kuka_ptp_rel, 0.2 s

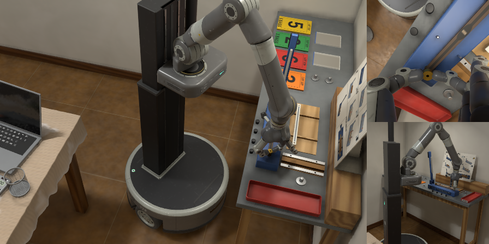R joints 10 31 3 117 -12 37 -74, 530 -61 73, 0 0 -100, 51 86 0, 15, tips 0 -21 157, 30 102 174, 0 18 159, -30 104 173. Torso joints 784. Base. Camera 921 -1196 1495, -40 54 -74, 79 61 2

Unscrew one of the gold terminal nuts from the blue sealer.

PTP_REL {A1 0.01, A2 -0.37, A3 0.02, A4 0.11, A5 -0.03, A6 0.29, A7 -0.11}
GRIP(0.3)
